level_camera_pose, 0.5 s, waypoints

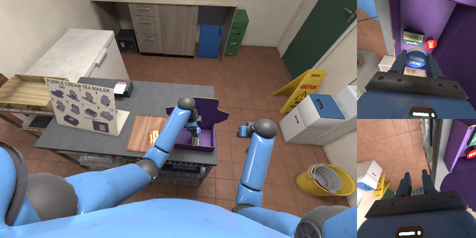R 329 686 355, 5 93 38, -99 0 12, 30. L 93 714 396, 26 96 -4, 11 1 99, 50. Base. Camera 837, 0 84 55, 100 0 0
R582672339505593538401500512030 L523678349526596496511501599050 B500500500

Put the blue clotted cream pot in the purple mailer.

R582672339504593538401500512030 L540691348524597497511500599040
